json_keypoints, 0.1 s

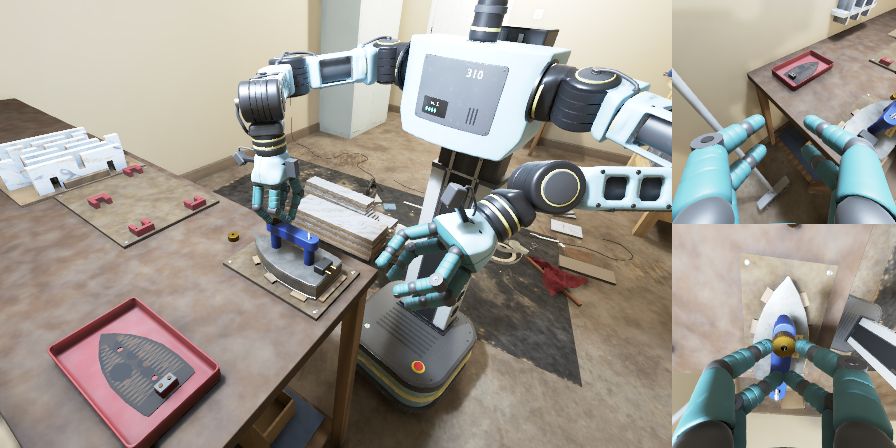R 540 -100 125, -4 12 -99, -95 -31 0, 19, tips 19 -18 131, 19 18 131, -19 7 127, -19 -8 127. L 564 200 179, 72 -39 -57, -48 -88 0, 39, tips 19 28 131, 19 -28 131, -19 -28 131, -19 28 131. Base. Camera 866 358 491, -60 -57 -57, -71 70 5
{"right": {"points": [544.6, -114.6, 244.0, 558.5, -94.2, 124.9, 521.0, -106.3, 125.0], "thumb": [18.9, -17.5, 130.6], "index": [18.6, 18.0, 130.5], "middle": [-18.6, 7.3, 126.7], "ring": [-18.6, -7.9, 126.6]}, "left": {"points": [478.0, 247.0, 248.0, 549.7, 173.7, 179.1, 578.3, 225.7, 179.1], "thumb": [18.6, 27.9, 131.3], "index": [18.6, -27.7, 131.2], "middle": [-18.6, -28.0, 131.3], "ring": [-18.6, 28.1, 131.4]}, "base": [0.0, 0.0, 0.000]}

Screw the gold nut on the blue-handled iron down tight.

{"right": {"points": [545.9, -114.9, 244.4, 560.4, -102.9, 125.3, 537.5, -97.6, 125.4], "thumb": [18.9, 6.5, 118.6], "index": [18.6, -17.0, 110.6], "middle": [-18.6, -14.7, 112.7], "ring": [-18.6, 14.1, 113.7]}, "left": {"points": [477.3, 247.5, 248.3, 549.0, 174.2, 179.2, 577.6, 226.2, 179.2], "index": [18.6, -27.6, 131.3], "middle": [-18.6, -27.9, 131.4], "ring": [-18.6, 28.0, 131.5]}, "base": [0.0, -0.1, 0.000]}
